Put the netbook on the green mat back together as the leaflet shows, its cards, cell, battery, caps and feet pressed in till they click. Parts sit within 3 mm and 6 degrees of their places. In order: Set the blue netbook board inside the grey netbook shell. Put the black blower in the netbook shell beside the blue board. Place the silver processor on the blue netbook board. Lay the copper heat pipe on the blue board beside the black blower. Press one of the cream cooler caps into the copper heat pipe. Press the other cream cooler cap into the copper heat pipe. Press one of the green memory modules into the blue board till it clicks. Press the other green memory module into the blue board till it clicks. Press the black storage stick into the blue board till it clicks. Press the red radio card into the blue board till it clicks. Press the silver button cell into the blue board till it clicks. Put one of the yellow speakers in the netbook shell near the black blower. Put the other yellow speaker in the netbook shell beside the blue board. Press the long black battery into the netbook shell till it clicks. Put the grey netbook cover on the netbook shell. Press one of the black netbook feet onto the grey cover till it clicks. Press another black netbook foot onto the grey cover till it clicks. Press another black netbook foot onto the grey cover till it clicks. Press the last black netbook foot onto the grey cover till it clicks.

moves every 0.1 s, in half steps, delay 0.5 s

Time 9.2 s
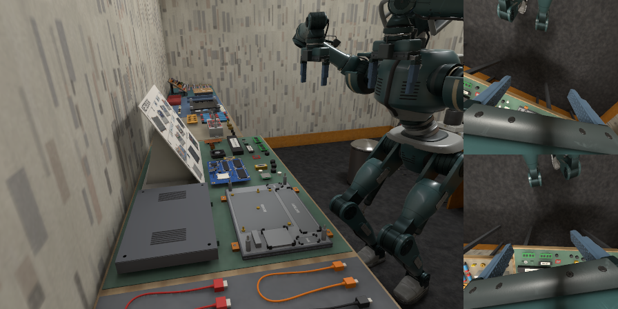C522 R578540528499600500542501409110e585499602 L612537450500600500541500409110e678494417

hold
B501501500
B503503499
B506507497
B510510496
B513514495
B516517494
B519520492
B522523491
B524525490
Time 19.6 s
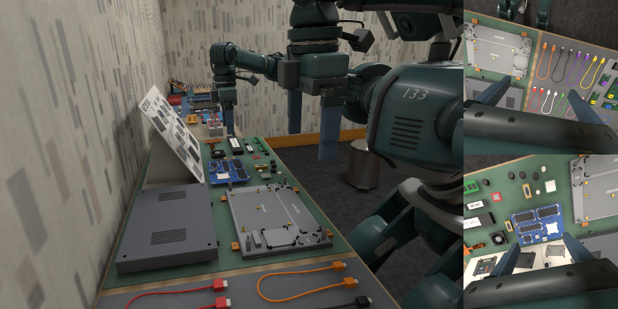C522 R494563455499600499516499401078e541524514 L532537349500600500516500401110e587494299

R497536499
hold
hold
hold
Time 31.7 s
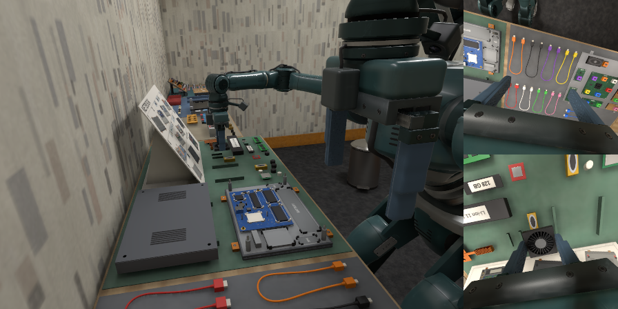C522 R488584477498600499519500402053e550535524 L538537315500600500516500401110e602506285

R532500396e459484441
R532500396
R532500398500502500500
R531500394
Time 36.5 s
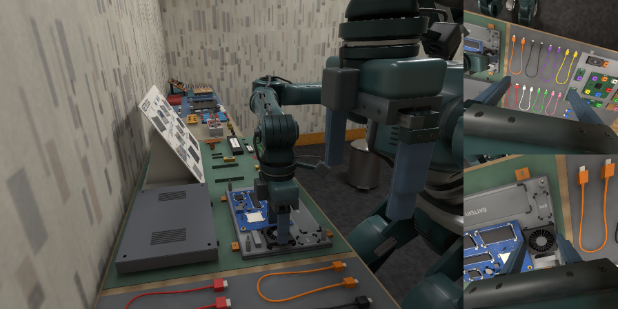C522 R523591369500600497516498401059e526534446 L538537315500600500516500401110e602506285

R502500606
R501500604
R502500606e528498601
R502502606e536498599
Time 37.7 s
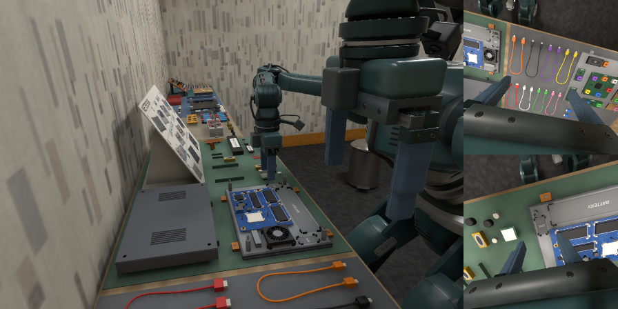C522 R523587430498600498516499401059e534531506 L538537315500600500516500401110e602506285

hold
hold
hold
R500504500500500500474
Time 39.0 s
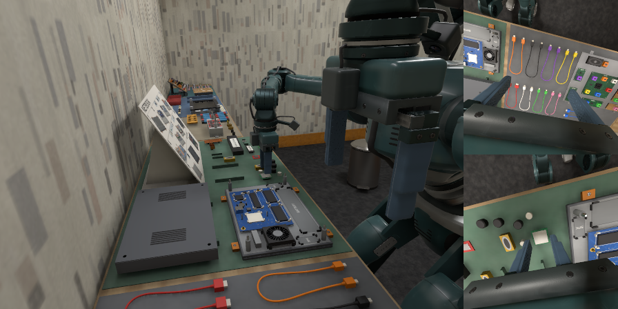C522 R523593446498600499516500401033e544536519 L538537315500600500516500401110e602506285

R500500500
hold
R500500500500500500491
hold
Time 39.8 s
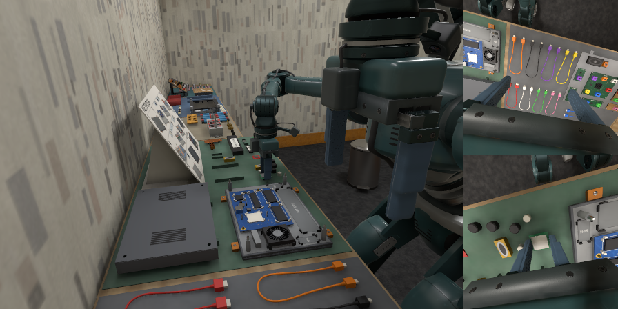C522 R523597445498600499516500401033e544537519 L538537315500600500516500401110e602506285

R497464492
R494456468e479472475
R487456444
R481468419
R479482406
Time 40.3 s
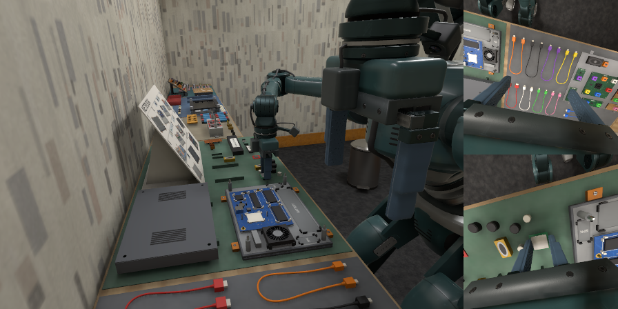C522 R523597445498600499515500401031e544537519 L538537315500600500516500401110e602506285

R479494399
R479498399
R478500397498498501500e463494403
R479500399e471496404
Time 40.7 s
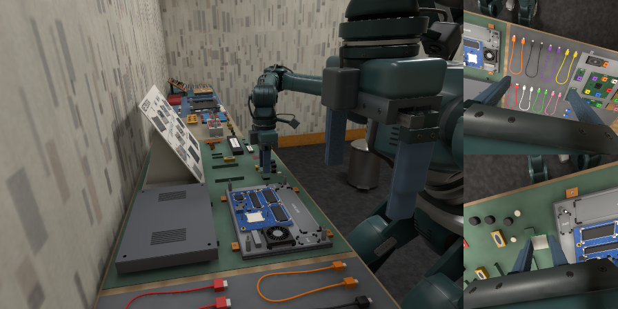C522 R521588437498600499516500401031e540533513 L538537315500600500516500401110e602506285

R479502399e478496404
R479504399
R480508410
R483516423
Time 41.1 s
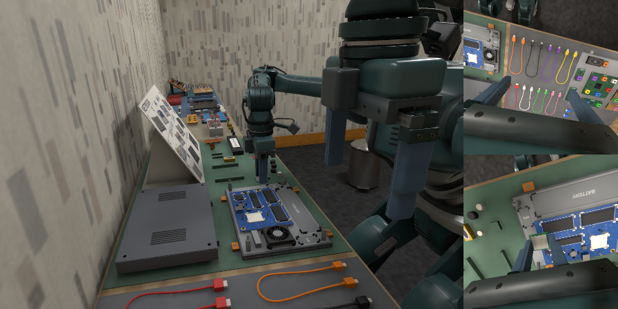C522 R517587416499600500516500401031e529531494 L538537315500600500516500401110e602506285

R488524448
R493530471
R496520491
R499508498
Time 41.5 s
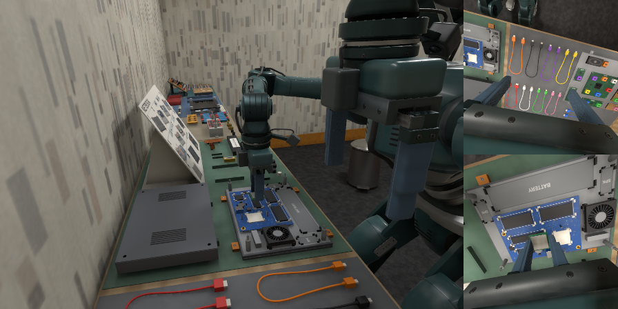C522 R513587395499600499516500401031e524531473 L538537315500600500516500401110e602507285

hold
hold
hold
R500502500506500498500
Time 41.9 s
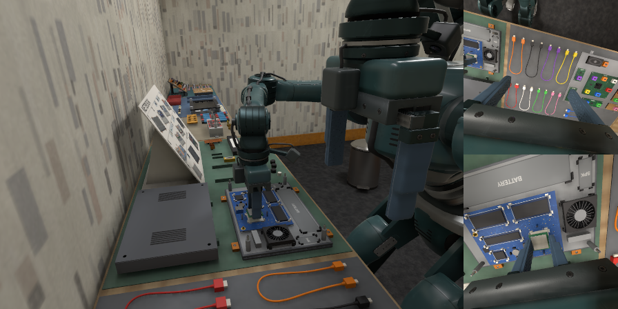C522 R511592386499600499516499401031e523534461 L538537315500600500516500401110e602507285

R500502500512500497500
R502504499511500498500
hold
R500504500
R500506500
R500506500
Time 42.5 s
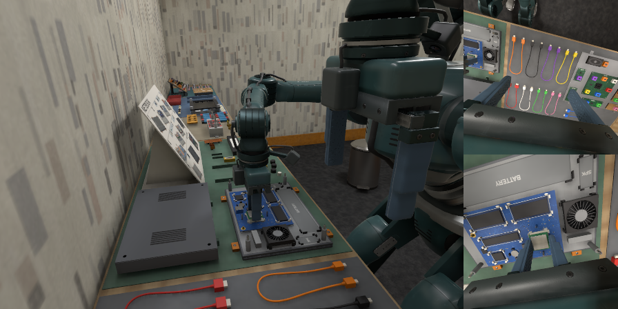C522 R511592386499600500516500401031e523534460 L538537315500600500516500401110e602507285

R500504500
R500502500
R500502500
hold
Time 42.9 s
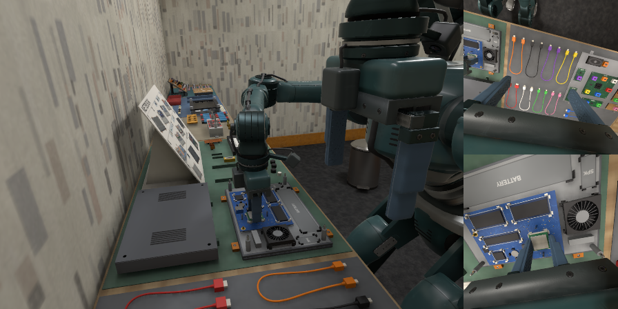C522 R511593385500600505516505401031e523534457 L538537315500600500516500401110e602507285

hold
R500502500500500500510
R500502500500500500506
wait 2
R499490503
R499470506
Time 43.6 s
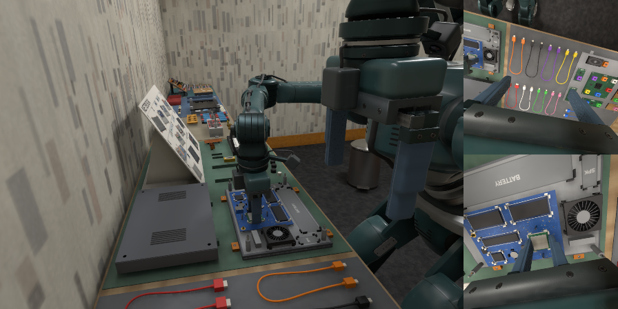C522 R511594385500600505516505401031e523535457 L538537315500600500516500401110e602507285

R494460528e500472526
R487466561
R479480592
R478490605
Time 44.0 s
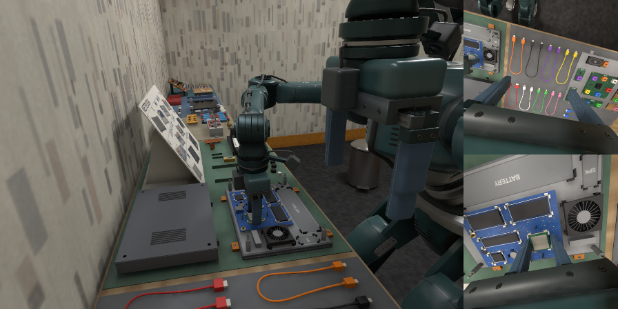C522 R511594385500600505516505401037e523535457 L538537315500600500516500401110e602507285

R478498610
R478500610499498498500e519500600
R475502612e527500600
R477500611e531502592
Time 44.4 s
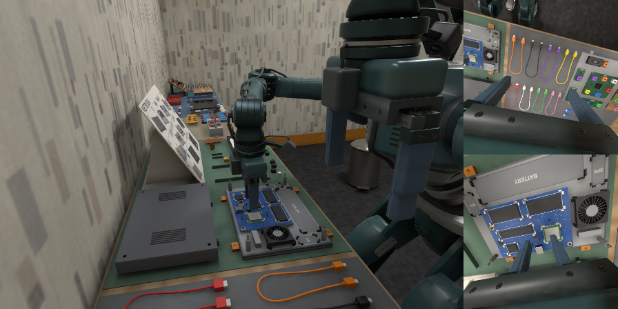C522 R510587394499600504516505401037e523531463 L538537315500600500516500401110e602507285

R477500608500498500500e536506589
R476500609e541506585
R477500608e544508579
R477502608500500500500e546508570
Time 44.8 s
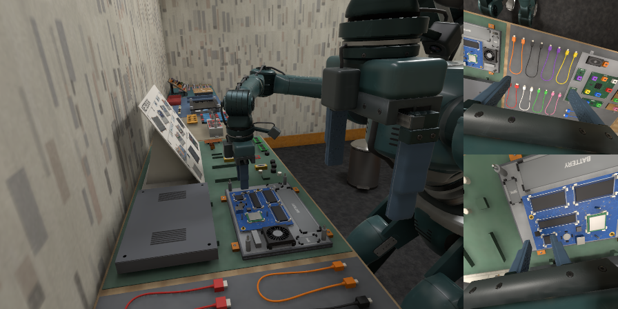C522 R505587417500600504517504402037e526531485 L538537315500600500516500401110e602507285

R476500609498500501500e547508565
R476500609497498499500e547508558
R476500609e549504554
R476502606
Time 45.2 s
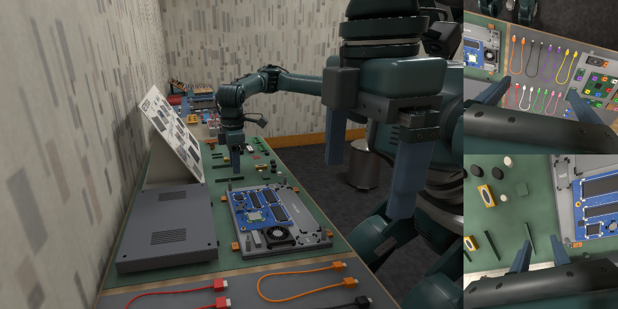C522 R499587440499600503518503402037e533532504 L538537315500600500516500401110e602506285

R476500609498500501500
R476500609
R476500609
R476500609500498500500
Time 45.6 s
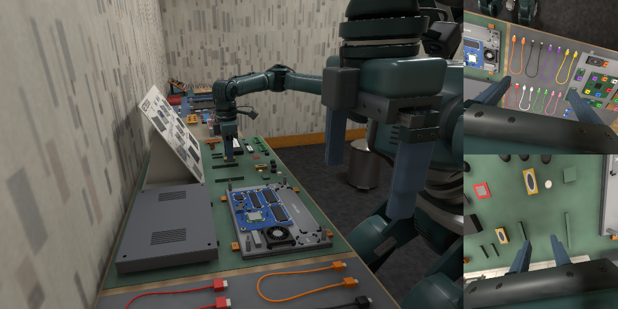C522 R494587463499600502519502402037e543533518 L538537315500600500516500401110e602506285

R476500609
R474500610498498501500e517496511
R474500607
R476500609
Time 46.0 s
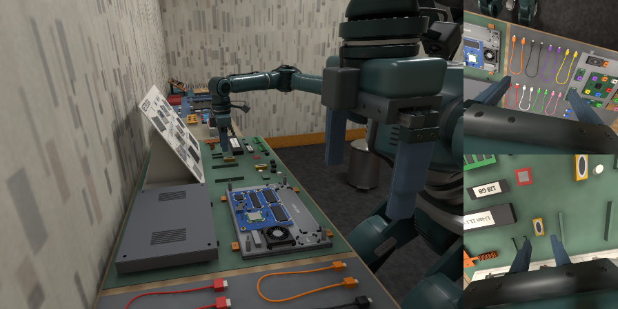C522 R489587486499600501519501402037e552535526 L538537315500600500516500401110e602506285

R476504606
R477506603
R479512585501498502500
R484522560
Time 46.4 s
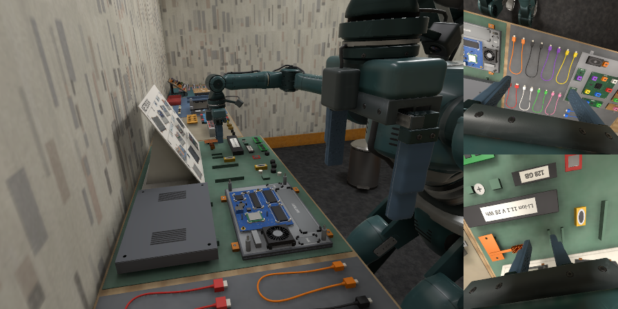C522 R484587509499600500520500402037e557536530 L538537315500600500516500401110e602507285

R490522533
R495512510
hold
hold
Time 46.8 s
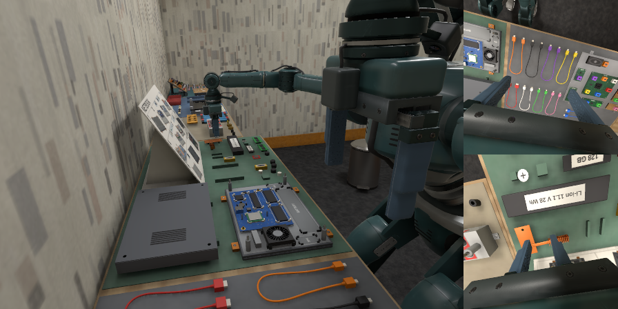C522 R479588531499600500520500402037e556536529 L538537315500600500516500401110e602507285

R499510503498500501511
R501520504
R499526503498500501500
R500526500
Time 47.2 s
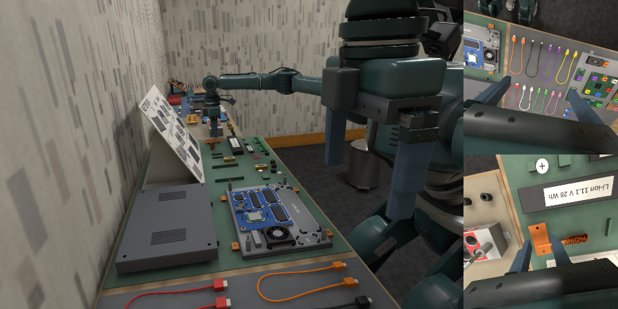C522 R478591537499600500521500402037e553538527 L538537315500600500516500401110e602507285

R500520500
R500514500
hold
R499502498
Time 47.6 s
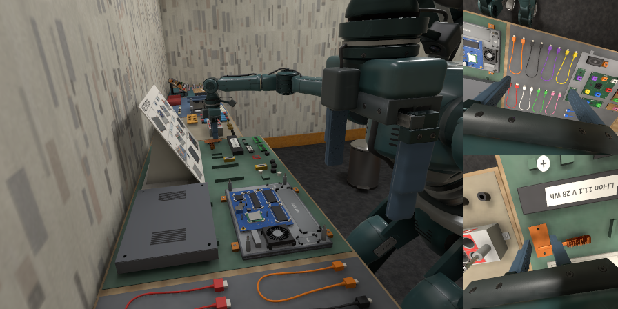C522 R478594538498600499521500402037e553538527 L538537315500600500516500401110e602507285

hold
hold
R500500500500500500484
hold
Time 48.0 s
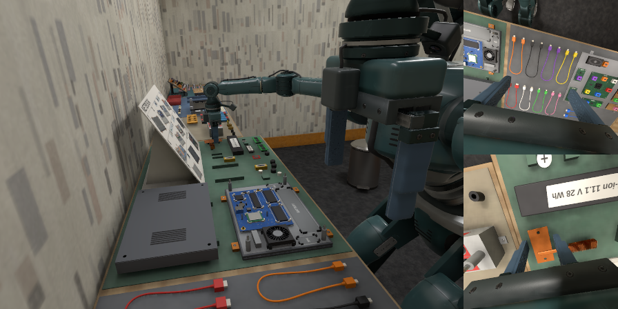C522 R478598538498600499521500402048e553540527 L538537315500600500516500401110e602507285

hold
hold
R500498500
R501478497500500500495
R502456492e501480502
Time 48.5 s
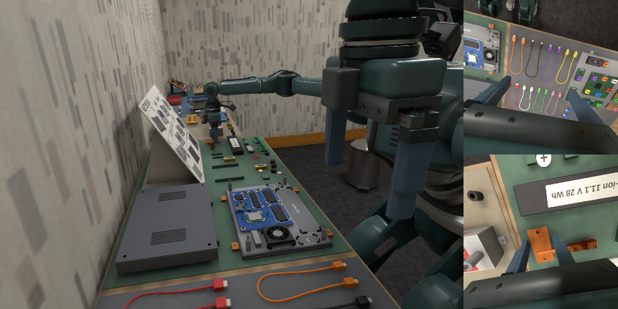C522 R477598538498600499521500402040e553540527 L538537315500600500516500401110e602507285

R509442466e513472508
R515444435e518478512
R522458409499500498500
R526478397
R528492386
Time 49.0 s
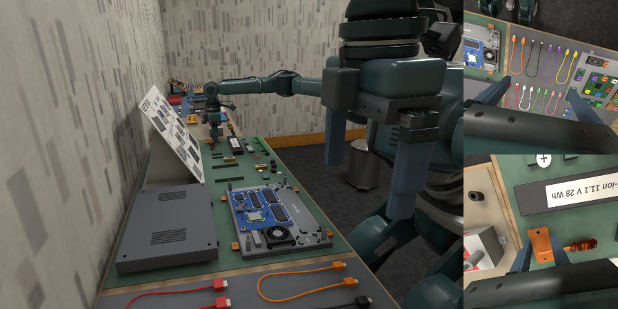C522 R477597538498600499521500402035e553540528 L538537315500600500516500401110e602507285

R528498386499502498500
R528500386
R527500384
R527500384500502500500e477490484
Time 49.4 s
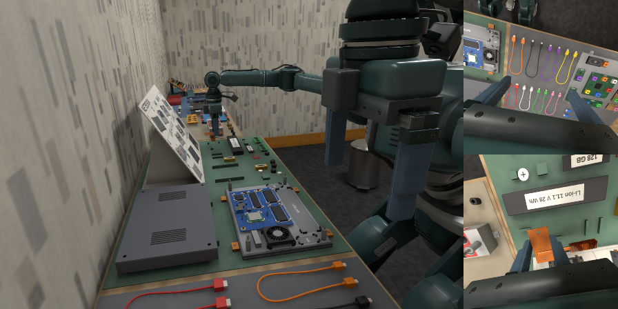C522 R480586526498600499521500402035e557535530 L538537315500600500516500401110e602507285

R527500387
R527500387
R527500387
R527500387499502498500
